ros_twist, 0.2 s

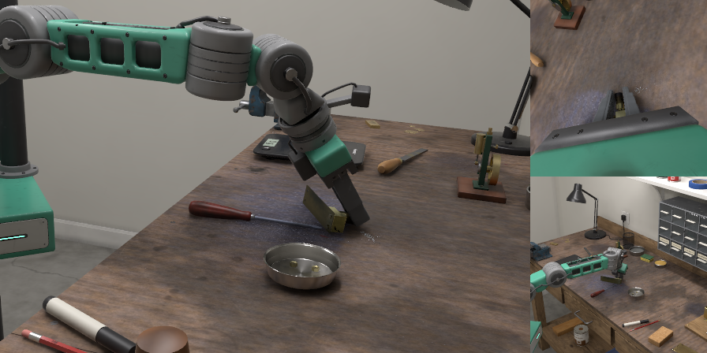R 552 548 24, 2 57 -82, 96 -24 -15, 20. Camera 1207 6 338, -82 48 -31, 49 87 6

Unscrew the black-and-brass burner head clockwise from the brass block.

twist: {linear: {x: -0.002, y: -0.001, z: 0.000}, angular: {x: 0.00, y: 0.00, z: 0.00}}
gripper: {position: 0.020}
